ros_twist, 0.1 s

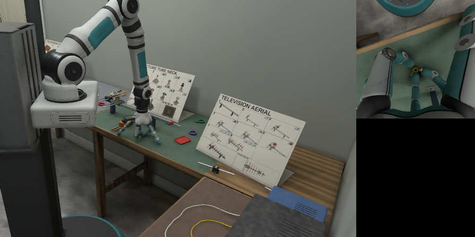R 367 257 -1, 0 0 -100, 50 87 0, 23, tips 0 -20 132, 112 -36 129, 12 15 132, -12 16 132, -113 -37 129. Base. Camera 229 -1012 676, 23 89 -40, 97 -22 7

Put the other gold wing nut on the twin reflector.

twist: {linear: {x: 0.001, y: 0.001, z: 0.009}, angular: {x: 0.00, y: 0.00, z: 0.00}}
gripper: {position: 0.018}
thumb: {thumb_x: 0.000, thumb_y: 0.039, thumb_z: 0.001}
index: {index_x: 0.000, index_y: 0.000, index_z: 0.000}
middle: {middle_x: -0.020, middle_y: -0.030, middle_z: 0.000}
ring: {ring_x: 0.026, ring_y: -0.037, ring_z: -0.002}
little: {little_x: 0.000, little_y: 0.000, little_z: 0.000}
cmd_vel: {linear: {x: 0.000, y: 0.000}, angular: {z: 0.00}}
